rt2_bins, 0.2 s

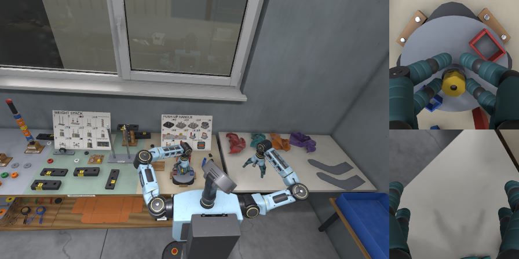R 378 -382 207, -1 0 -100, 65 76 -1, 112, tips 19 -66 131, 19 66 131, -19 66 131, -19 -66 131. L 466 93 67, -6 6 -100, 73 68 -1, 8, tips 19 13 128, 19 -10 127, -19 -21 130, -19 20 131. Base. Camera -457 186 1236, 76 -12 -64, -7 -99 10

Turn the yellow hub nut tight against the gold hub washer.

0 128 128 128 128 128 128 0 128 128 128 128 128 128 128 128 128 128 128 128 134 130 128 128 128 39 203 128 134 131 128 120 132 128 121 132 128 137 132 128 128 128
